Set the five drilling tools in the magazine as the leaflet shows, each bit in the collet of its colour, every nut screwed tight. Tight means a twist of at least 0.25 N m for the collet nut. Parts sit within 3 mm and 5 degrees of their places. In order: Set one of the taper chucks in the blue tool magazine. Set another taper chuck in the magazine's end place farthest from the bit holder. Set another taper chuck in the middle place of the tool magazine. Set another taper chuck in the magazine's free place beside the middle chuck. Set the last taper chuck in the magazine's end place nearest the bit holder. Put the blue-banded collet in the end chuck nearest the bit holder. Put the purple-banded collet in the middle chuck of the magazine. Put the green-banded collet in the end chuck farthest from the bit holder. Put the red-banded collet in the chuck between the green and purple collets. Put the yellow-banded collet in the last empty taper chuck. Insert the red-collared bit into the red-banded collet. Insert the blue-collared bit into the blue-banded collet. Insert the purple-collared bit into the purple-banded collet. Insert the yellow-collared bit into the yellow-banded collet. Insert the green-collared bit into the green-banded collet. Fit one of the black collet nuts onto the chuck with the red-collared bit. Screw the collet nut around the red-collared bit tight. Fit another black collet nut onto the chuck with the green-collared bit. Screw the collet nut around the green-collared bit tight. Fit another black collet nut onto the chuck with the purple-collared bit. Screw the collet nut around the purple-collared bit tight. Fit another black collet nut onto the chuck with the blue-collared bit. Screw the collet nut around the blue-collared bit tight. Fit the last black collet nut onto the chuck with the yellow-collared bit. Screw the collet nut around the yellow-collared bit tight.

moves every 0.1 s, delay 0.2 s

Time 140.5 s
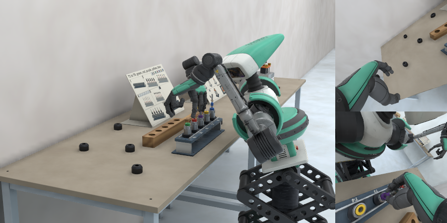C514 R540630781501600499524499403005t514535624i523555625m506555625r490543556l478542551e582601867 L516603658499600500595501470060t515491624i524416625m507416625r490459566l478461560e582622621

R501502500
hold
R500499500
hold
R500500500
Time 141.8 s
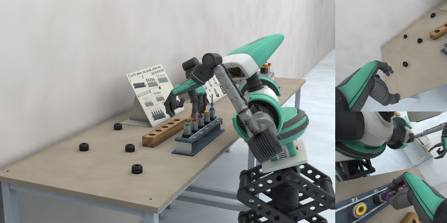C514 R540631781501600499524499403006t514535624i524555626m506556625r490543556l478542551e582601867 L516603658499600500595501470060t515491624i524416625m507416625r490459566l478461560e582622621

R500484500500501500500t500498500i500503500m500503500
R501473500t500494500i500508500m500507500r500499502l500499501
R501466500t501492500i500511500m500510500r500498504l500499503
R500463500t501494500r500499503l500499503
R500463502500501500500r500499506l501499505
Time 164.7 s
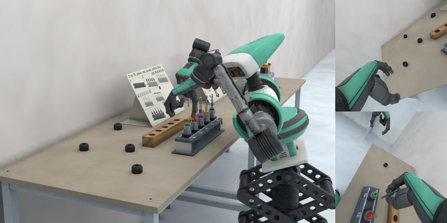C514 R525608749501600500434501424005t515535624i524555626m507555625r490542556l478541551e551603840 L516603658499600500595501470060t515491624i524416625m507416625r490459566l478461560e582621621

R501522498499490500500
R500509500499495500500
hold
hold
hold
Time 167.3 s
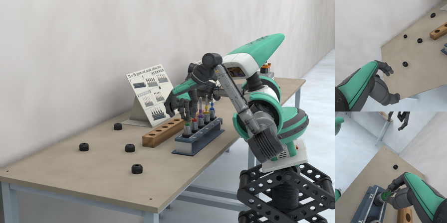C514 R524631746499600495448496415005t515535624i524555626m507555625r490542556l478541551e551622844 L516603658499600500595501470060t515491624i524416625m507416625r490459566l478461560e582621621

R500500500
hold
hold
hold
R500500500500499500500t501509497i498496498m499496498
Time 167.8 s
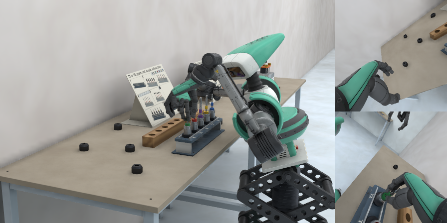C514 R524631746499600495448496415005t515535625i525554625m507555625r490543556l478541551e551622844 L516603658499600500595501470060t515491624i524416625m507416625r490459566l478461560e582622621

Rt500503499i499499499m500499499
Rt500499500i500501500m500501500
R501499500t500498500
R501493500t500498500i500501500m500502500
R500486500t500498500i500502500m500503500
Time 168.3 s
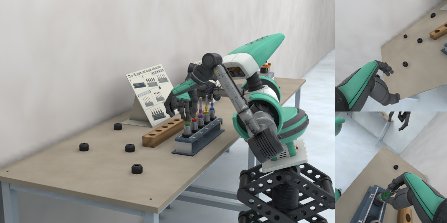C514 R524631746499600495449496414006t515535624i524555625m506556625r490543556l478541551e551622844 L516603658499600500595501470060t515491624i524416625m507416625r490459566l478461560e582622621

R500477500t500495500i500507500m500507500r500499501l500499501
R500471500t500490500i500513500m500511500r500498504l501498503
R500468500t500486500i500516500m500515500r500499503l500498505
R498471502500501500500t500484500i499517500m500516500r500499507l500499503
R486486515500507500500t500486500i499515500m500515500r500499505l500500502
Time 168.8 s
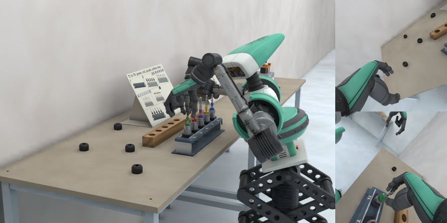C514 R524622746499600495449496414020t515528625i524562626m507564625r490542558l478540552e549617841 L516603658499600500595501470060t515491624i524416625m507416625r490459566l478461560e582622621

R473502528500512500500t500492500r500499505l501500502
R466513536500514500500
R465516536501514500500l500500502
R465517535501514500500l500500502e513506517
R465516535501514500500
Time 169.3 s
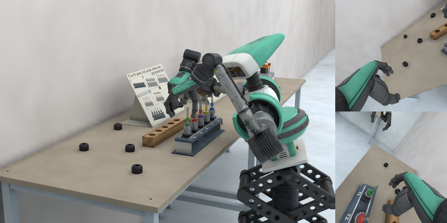C514 R514617756499600495437496423057t515511625i523583626m507583625r490540565l479539557e552616845 L516603658499600500595501470060t515491624i524416625m507416625r490459566l478461560e582622621

R465516536501515500500l500500502
R466517535501515500500
R466516535501514501500
R465516535501514501500
R465516535501514500500
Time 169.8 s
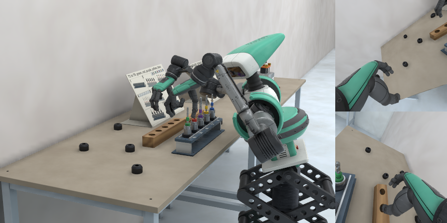C514 R496626775499600497419497442058t515510625i523583626m507583625r490540566l478539560e558620852 L516603658499600500595501470060t515491624i524416625m507416625r490459566l478461560e582621621

R466516535500514500500
R466517535500514500500e502502502
R465517535501515500500
R465515535501515501500
R466516534501514501500
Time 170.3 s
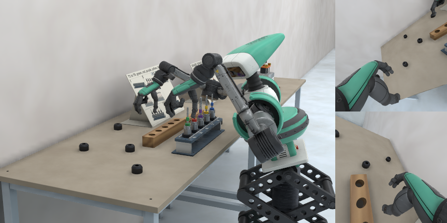C514 R479634792499600497407498462058t515510625i523583626m507583625r490540566l478539560e559622854 L516603658499600500595501470060t515491624i524416625m507416625r490459566l478461560e582621621

R466516535501514500500
R465516535501514500500
R465516534501514501500
R465516534501515501500
R466515533500515500500
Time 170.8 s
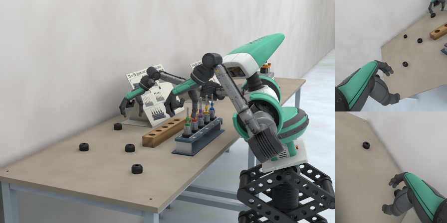C514 R460644811500600499401499488058t515510625i523583626m507583625r490540566l478539560e556623850 L516603658499600500595501470060t515491624i524416625m507416625r490459566l478461560e582621621

R469515530500514500500
R477516522501514501500
R486514513501513501500
R493508505501508501500
R498502501501503501500
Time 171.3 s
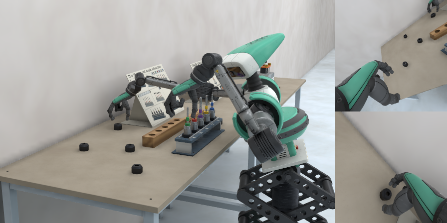C514 R442654830501600499402501518058t515510625i523583626m507583625r490540566l478539560e548622839 L516603658499600500595501470060t515491624i524416625m507416625r490459566l478461560e582621621

R500499499
Re501497502
hold
hold
R500508501t500502500i500498500m500497500
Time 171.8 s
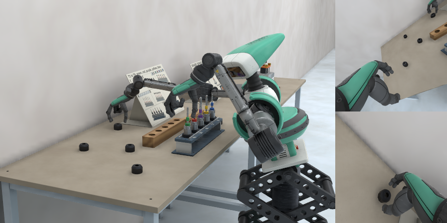C514 R440656831500600500403500525058t515510625i523583626m507583625r490540566l478539560e547622838 L516603658499600500595501470060t515491624i524416625m507416625r490459566l478461560e582621621

R499516501t500504500i500495500m500495500
R499517501499500499500t500504500m500495500
R499511500t500504500i500495500m500495500
R500506500t500504500i500495500m500495500
Rt500504500i500495500m500495500
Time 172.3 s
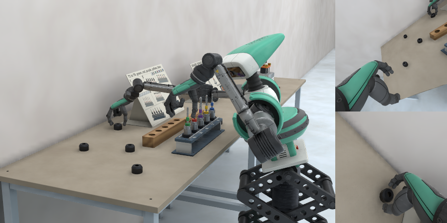C514 R440660831500600500403500525052t515513625i523580626m507580625r490540566l478539560e547624837 L516603658499600500595501470060t515491624i524416625m507416625r490459566l478461560e582622621

Rt500504500i500495500m500495500
Rt500505500i500494500m500495500
Rt500505500i500495500m500495500
Rt500505499i500498499m500498499
R501499500t501515497i499494498m499494498r500500498l501500498
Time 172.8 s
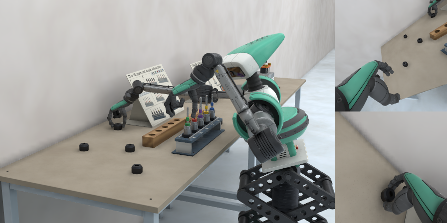C514 R440663832500600499403501525039t515518625i523573626m507573625r490540566l478539560e547625837 L516603658499600500595501470060t515491624i524416625m507416625r490459566l478461560e582622621

R501495500t502524494i499489497m499490496r500500497
R500490500t502526493i499487497m499488496l501500497
R500491499t502526493i499486497m500486496r500500497l501500497
Rr500500497
R500499500r500500497l500500498
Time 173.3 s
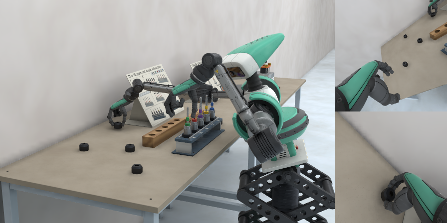C514 R440660832500600499403501525035t515521624i524571625m506571625r490540563l479539557e547624837 L516603658499600500595501470060t515491624i524416625m507416625r490459566l478461560e582622621

Rr500500497l500500498
R500497500 L501499500
R501489500500500501500r500501497l500501498e502491499 L502492499e502494500
R502479500e504479494 L503483499500500501500e505483499
R502470500e504469488 L504475500e508474498
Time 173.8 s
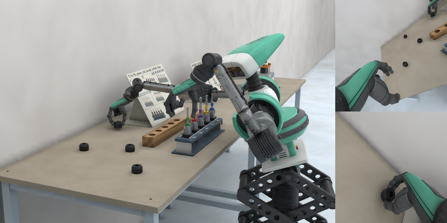C514 R440660832501600499403501525035t515520624i524570625m506571626r491540559l479539554e547624837 L516603658499600500595501470060t515491624i524416625m507416625r490459566l478461560e582622621

R502472499501500501500r499501499l500501498e502469484 L503474500e506472498
R501478500e502471481 L500478500e505474499
R499485500500500499500e501471477 L497483500e508475498
R499495500r500502499l500501499e499477476 L497491501500500499500e509481498
R499502500e499491485 L498499500
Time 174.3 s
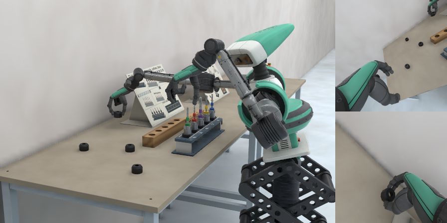C514 R440647832499600500403499525035t515520624i524570625m506571626r490541557l478541551e549609831 L517591658498600500595502470060t515491624i524416625m507416625r490459566l478461560e584609620

hold
hold
hold
hold
R504492498500493500500
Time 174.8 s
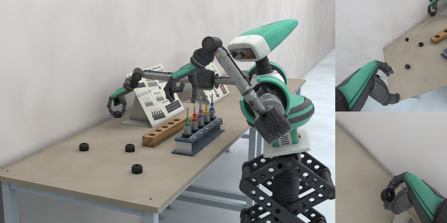C514 R440647831500600500403500525035t515520624i524570625m506571626r490543556l478542550e548604824 L516590658500600500595500470060t515491624i524416625m507416625r490459566l478461560e587604620

R508487495500484500500
R516485489500481500500
R524486483500481500500
R530486479499480500500
R533486476499480500500e519506531
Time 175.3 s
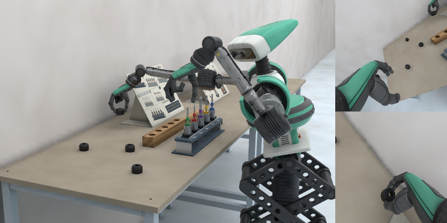C514 R444642828500600500400500504035t515520624i524570625m506571626r490543556l478542550e551605832 L516590658499600500595501470060t515491624i524416625m507416625r490459566l478461560e586604620

R535486475500481499500
R535487474500481499500
R534487475499480499500t503527493i498487497m499487495
R534487475499480499500
R534487475499480499500
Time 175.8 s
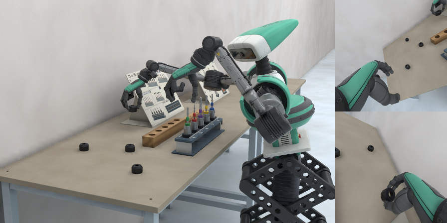C514 R462635815499600501405500468035t515520624i524570625m506571626r490543556l478542550e561609847 L516590658499600500595501470060t515491624i524416625m507416625r490459566l478461560e587604620

R534486475499480499500
R534487475499481499500e507498508
R534487475500481499500
R534486475500480499500
R534486475499480499500
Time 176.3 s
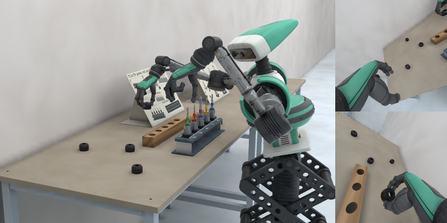C514 R480628802499600500422500437035t516520625i524570625m506570625r490543556l478542550e567611853 L516590658499600500595501470060t515491624i524416625m507416625r490459566l478461560e586604620

R534487475499481499500
R534487475500481499500
R534487475500480499500
R534486475499480499500
R534486475499481499500e495496496
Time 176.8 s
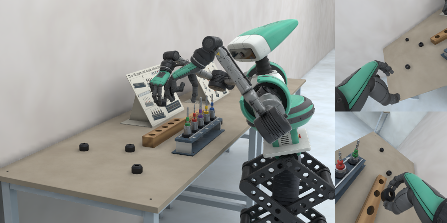C514 R498622789499600501450500414035t516520625i524570625m506570625r490543556l478542550e569611855 L516590658499600500595501470060t515491624i524416625m507416625r490459566l478461560e586604620

R533486475500481499500e494495495
R534487475500480499500e492496493
R534487474500480499500
R534486475500481499500
R533487475500481499500
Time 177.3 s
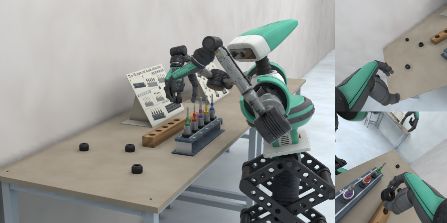C514 R516615776500600501484501401035t516520625i524570625m506570625r490543556l478542550e566609853 L516590658499600500595501470060t515491624i524416625m507416625r490459566l478461560e586604620

R532493476499481499500
R530501478499482499500
R518514487500489500500
R506525495500496500500
R501530500t501527492m500487495e508514506
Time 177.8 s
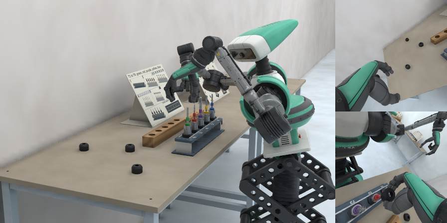C514 R532612764500600500517500402035t516520625i524570625m506570625r490543556l478542550e561609847 L516590658499600500595501470060t515491624i524416625m507416625r490459566l478461560e586604620

R500529501e509512507
R500523500
R500515500
R500507500
hold
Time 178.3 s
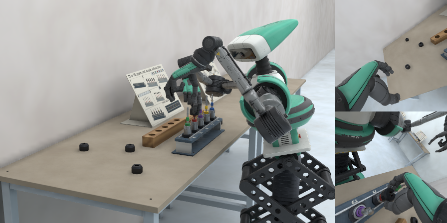C514 R533627763500600500518500402035t515521624i524570626m506571625r490543556l478542550e564616849 L516589658499600500595501470060t515491624i524416625m507416625r490459566l478461560e586604620

R501499500
hold
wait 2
R500500500
R500503500
R500505500
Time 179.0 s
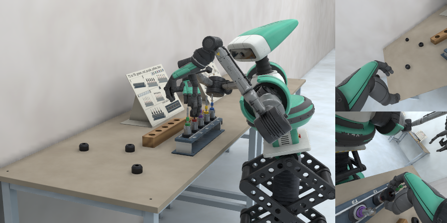C514 R533628763500600500518500402035t515521624i524570626m506571625r490543556l478542550e564617849 L516590658499600500595501470060t515491624i524416625m507416625r490459566l478461560e586604620

R500505500
R499505500
R499505500
R500505500
R500505499
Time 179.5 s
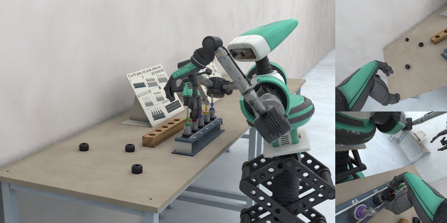C514 R532630763500600500518500402035t515521624i524570626m506571625r490543556l478542550e565619849 L516590658499600500595501470060t515491624i524416625m507416625r490459566l478461560e586604620

R500505499
R500505500
R500505500
R500505500
R500504500t502526493i498486496m500487495
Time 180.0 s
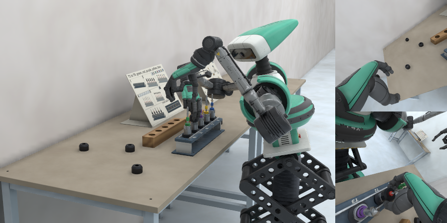C514 R532634763500600500518500402035t515521624i524570626m506571625r490543556l478542550e566620850 L516590658499600500595501470060t515491624i524416625m507416625r490459566l478461560e586604620

R500502501
hold
hold
hold
R500501500
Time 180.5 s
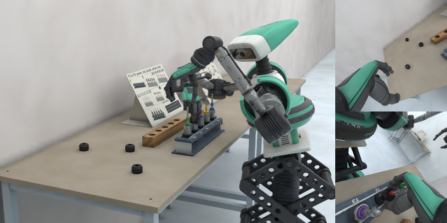C514 R532635763500600500518500402035t515521624i524570625m507571625r490543556l478542550e566621850 L516590658499600500595501470060t515491624i524416625m507416625r490459566l478461560e586604620

L500498500
Re502496500 L501495500e505492499
Re505493500 L501491500e508486499
R500502501e507492500 L501489500e509483499
Re507491500 L501488500500500501500e508483499
Re508490499 L500487500e508481499
Re509488499 L500484501e508478499
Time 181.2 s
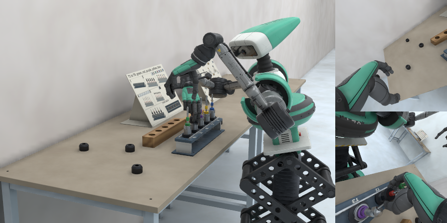C514 R532635763500600500518500402035t515521624i524570625m507571625r490543556l478542550e568619850 L516586658499600500595501469060t515491624i524416625m507416625r490459566l478461560e589599620

Re510486499 L500482501e508475499
Re510486498 L500481500e507475499
Re510485498 L500480500e507474499
Re510485498 L500479500e506474499
Re510485497 L500479501e504474499
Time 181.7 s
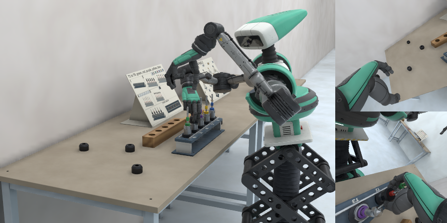C514 R532635763500600500518500402035t515521624i524570625m507571625r490543556l478542550e573612849 L516577658499600500595501469060t515491624i524416625m507416625r490459566l478461560e592587619

Re509484497 L499478501e505473499
Re509484497 L499478500e504474499
Re508485497 L500479500e503475499
Re508485497 L499479500e503475499
Re507485497 L499480501e503476499
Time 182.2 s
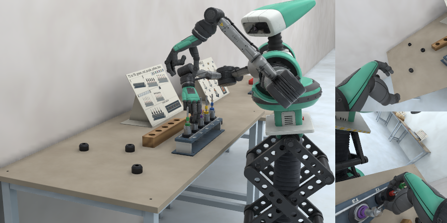C514 R532635763500600500518500402035t515521624i524570625m507571625r490543556l478542550e578603848 L516566658499600500595501469060t515491624i524416625m507416625r490459566l478461560e595573618

Re507485496 L499480501e503476499
Re507485496 L500483500499500500500e505476499
R500501501e506485496 L500484500e507476499
Re505487497 L499486501e505479499
Re504490497 L499488501e503484500
